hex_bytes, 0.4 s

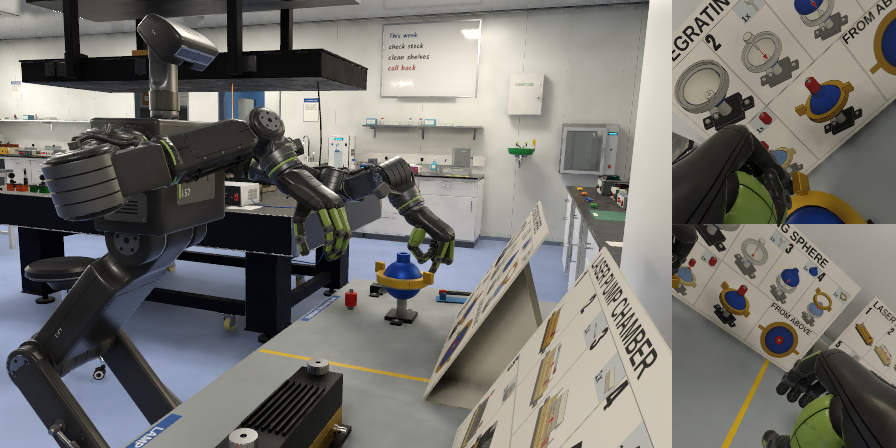R -22 186 883, 1 100 0, 93 -1 -37, 39, tips 15 20 124, 21 74 125, 4 74 125, -13 74 122, -28 77 109. L 204 269 1075, -2 100 0, -89 -2 45, 0, tips 21 -44 80, 17 -46 124, 6 -44 75, -10 -40 67, -22 -39 60. Base. Camera 379, 0 16 99, 100 -2 0

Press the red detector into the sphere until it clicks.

7F97FE80080080080097F800800800800800800800800800800800800800800800A71B5780B800800800FFF800800800800800800800800800800800800800800800800800800
